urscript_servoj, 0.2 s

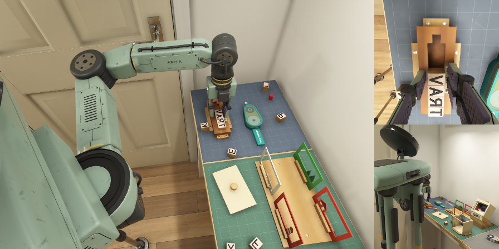R joints -73 99 81 114 -101 -94 81, 653 112 43, 0 0 -100, 84 -55 0, 34. Torso joints 578. Camera 281 -219 635, 34 49 -80, 77 -64 -6
servoj([-1.2662, 1.7193, 1.4213, 1.9897, -1.7685, -1.6490, 1.4060])
rq_move(182)
set_torso([0.578])

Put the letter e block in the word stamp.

servoj([-1.2642, 1.7345, 1.3912, 1.9827, -1.7939, -1.6707, 1.4127])
rq_move(157)
